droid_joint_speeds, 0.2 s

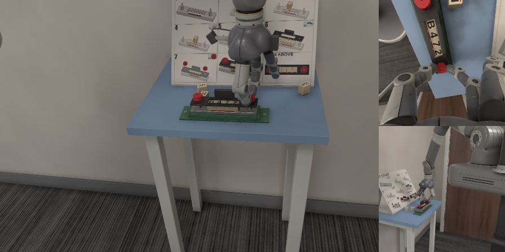R joints 32 63 3 88 -14 33 -29, 570 -290 66, 0 0 -100, 100 -8 0, 19, tips 0 -23 175, 30 107 171, 0 19 178, -30 112 167. Torso joints 922. Base. Camera -114 -489 477, 72 40 -57, 42 -90 -11

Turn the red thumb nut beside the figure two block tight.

[-0.05, 0.00, -0.07, -0.01, 0.13, 0.00, 0.27, 0.97, 0.000, 0.000, 0.000, 0.000, -0.012, 0.006, 0.000, 0.000, 0.000, 0.000, -0.008, 0.003, 0.000, 0.000, 0.000, 0.00]
